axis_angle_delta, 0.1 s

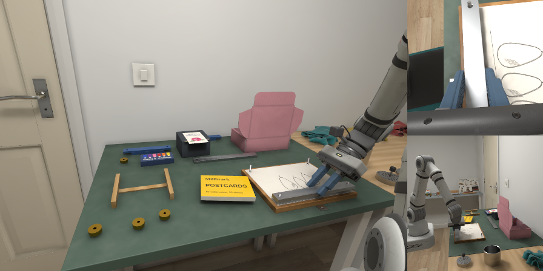R 332 -186 44, 9 63 -77, 99 -15 0, 27. Camera 28 328 376, 84 -41 -35, -43 -90 4

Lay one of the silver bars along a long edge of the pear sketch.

position: 0.0 0.1 -0.5; gripper: 0.0
